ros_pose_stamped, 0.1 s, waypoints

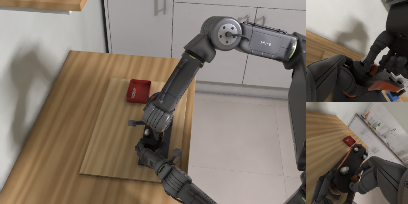R 518 -62 151, 0 0 -100, -2 -100 0, 11, tips 13 22 104, 13 56 105, 5 36 62, -9 34 56, -18 33 50. L 532 -57 107, -1 -97 -26, -100 1 0, 59, tips 13 -5 105, 17 -77 106, 4 -76 105, -11 -75 102, -23 -73 92. Base. Camera 408 817 1118, 10 -72 -68, -99 -14 0
right_pose: {position: {x: 0.5175, y: -0.0619, z: 0.1509}, orientation: {x: -1.000, y: 0.008, z: 0.002, w: 0.000}}
right_gripper: {position: 0.0112}
right_thumb: {thumb_x: 0.0126, thumb_y: 0.0221, thumb_z: 0.1039}
right_index: {index_x: 0.0126, index_y: 0.0557, index_z: 0.1051}
right_middle: {middle_x: 0.0055, middle_y: 0.0361, middle_z: 0.0618}
right_ring: {ring_x: -0.0086, ring_y: 0.0336, ring_z: 0.0558}
right_little: {little_x: -0.0178, little_y: 0.0326, little_z: 0.0499}
left_pose: {position: {x: 0.5325, y: -0.0574, z: 0.1067}, orientation: {x: 0.559, y: -0.562, z: 0.429, w: 0.433}}
left_gripper: {position: 0.0594}
left_thumb: {thumb_x: 0.0129, thumb_y: -0.0047, thumb_z: 0.1046}
left_index: {index_x: 0.0173, index_y: -0.0772, index_z: 0.1057}
left_middle: {middle_x: 0.0035, middle_y: -0.0763, middle_z: 0.1052}
left_ring: {ring_x: -0.0106, ring_y: -0.0746, ring_z: 0.1022}
left_little: {little_x: -0.0232, little_y: -0.0727, little_z: 0.0924}
base: {forward: 0.0000, left: 0.0000, turn_left: 0.000}

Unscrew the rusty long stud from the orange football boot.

right_pose: {position: {x: 0.5165, y: -0.0622, z: 0.1506}, orientation: {x: -0.951, y: -0.309, z: 0.005, w: 0.001}}
right_gripper: {position: 0.0059}
right_thumb: {thumb_x: 0.0125, thumb_y: 0.0257, thumb_z: 0.1039}
right_index: {index_x: 0.0126, index_y: 0.0522, index_z: 0.1051}
right_middle: {middle_x: 0.0054, middle_y: 0.0364, middle_z: 0.0610}
right_ring: {ring_x: -0.0084, ring_y: 0.0337, ring_z: 0.0563}
right_little: {little_x: -0.0182, little_y: 0.0335, little_z: 0.0487}
left_pose: {position: {x: 0.5325, y: -0.0578, z: 0.1068}, orientation: {x: 0.561, y: -0.563, z: 0.427, w: 0.431}}
left_gripper: {position: 0.0449}
left_thumb: {thumb_x: 0.0148, thumb_y: -0.0351, thumb_z: 0.0995}
left_index: {index_x: 0.0176, index_y: -0.0607, index_z: 0.1057}
left_middle: {middle_x: 0.0036, middle_y: -0.0662, middle_z: 0.1041}
left_ring: {ring_x: -0.0106, ring_y: -0.0709, ring_z: 0.1021}
left_little: {little_x: -0.0236, little_y: -0.0737, little_z: 0.0916}
base: {forward: -0.0002, left: -0.0001, turn_left: 0.000}
